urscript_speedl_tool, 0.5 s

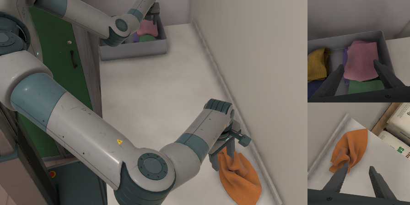R 223 871 540, 21 98 3, -77 18 -61, 60. L -58 918 1472, -8 87 49, 99 0 17, 85. Base. Camera 1029, -1 73 68, 100 1 0

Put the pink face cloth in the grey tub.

speedl(in_tool([0.000, 0.000, 0.000, 0.00, 0.00, 0.00]), a=5) # right
rq_move(136) # right
speedl(in_tool([-0.019, 0.025, 0.049, 0.00, 0.20, 0.00]), a=5) # left
rq_move(83) # left
set_base([0.000, 0.000, 0.000])
